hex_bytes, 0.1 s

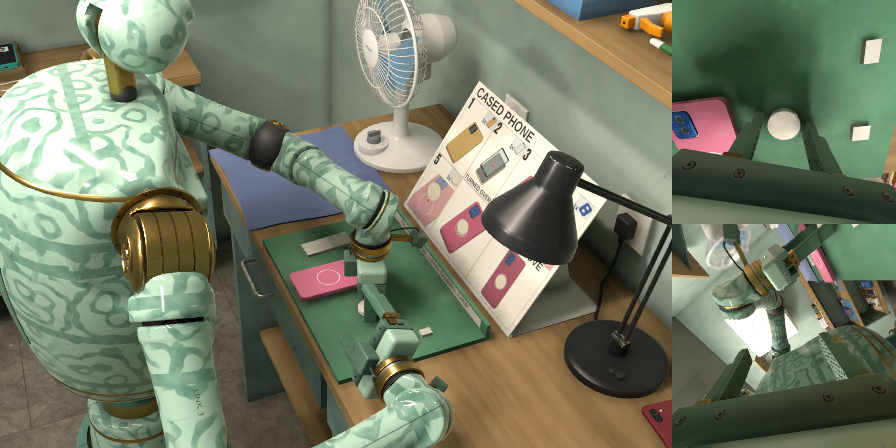R 36 877 934, -37 0 93, -36 92 -14, 84. L 61 1021 1119, 0 100 0, 2 0 -100, 49. Base. Camera 1045, 0 60 80, 100 0 0

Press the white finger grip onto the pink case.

8008008008008008003BA8008008008008008008DA800800800
